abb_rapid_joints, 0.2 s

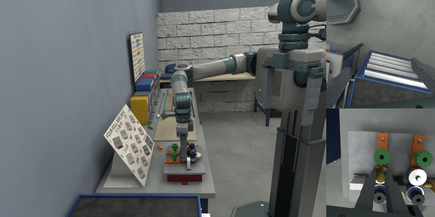R joints 87 6 -97 78 -92 82 100, 633 61 118, 0 0 -100, -45 -89 0, 19. L joints -16 128 22 97 126 -87 18, 510 492 449, 0 0 -100, 0 100 0, 128. Torso joints 819. Base. Camera 994 969 684, -27 -91 -33, -95 30 -5
T_ROB_R: MoveAbsJ [86.7,5.8,-96.8,78.3,-92.0,82.3,99.9], vmax, fine, tool0;
T_ROB_R: g_MoveTo 18.5;
T_ROB_L: MoveAbsJ [-16.3,127.8,21.7,96.5,125.9,-87.2,18.4], vmax, fine, tool0;
T_ROB_L: g_MoveTo 128.0;
Set_torso [819.3];
Set_base [0.0,0.0,0.0];

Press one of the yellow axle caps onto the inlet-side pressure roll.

T_ROB_R: MoveAbsJ [86.7,5.8,-96.8,78.3,-91.9,82.4,99.9], vmax, fine, tool0;
T_ROB_R: g_MoveTo 33.5;
Set_base [0.0,0.1,0.0];
